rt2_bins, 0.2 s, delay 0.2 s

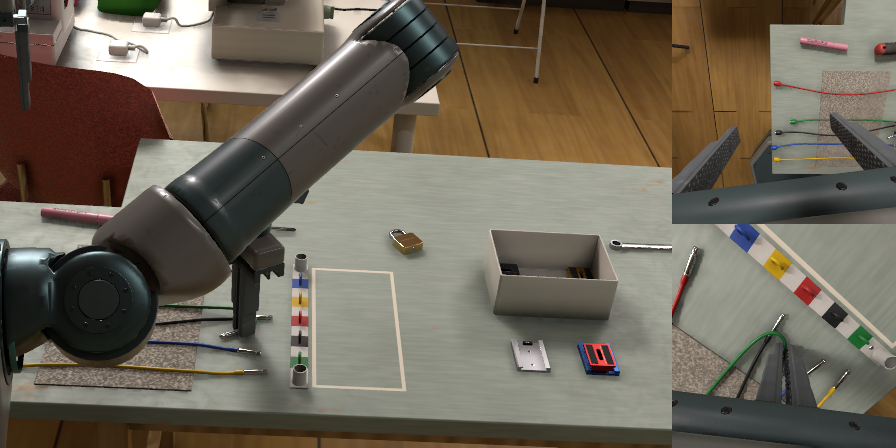R 470 -432 734, 0 0 -100, -93 -38 0, 5. L 653 -64 1007, 0 0 -100, 0 -100 0, 128. Camera -817 -268 1725, 83 -18 -53, -17 -98 7

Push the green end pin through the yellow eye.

0 129 127 138 127 127 138 255 128 128 128 128 128 128 0
